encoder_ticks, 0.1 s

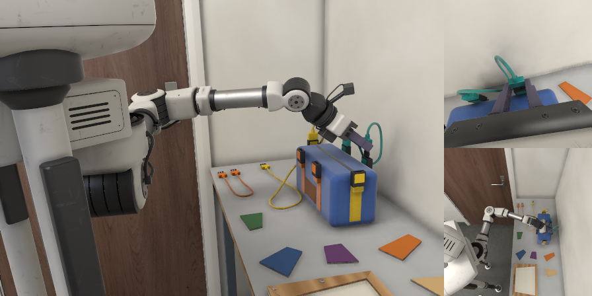R joints -53 99 85 106 102 45 -28, 865 -107 187, 64 -44 -63, -57 -82 -1, 29. Torso joints 518. Base. Camera 1 -567 467, 62 73 -28, 75 -66 -6
1447,3173,3015,3257,3208,2559,1728,29,518,0,0,2048

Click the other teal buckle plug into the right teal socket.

1451,3169,3020,3252,3210,2557,1732,0,518,0,0,2048
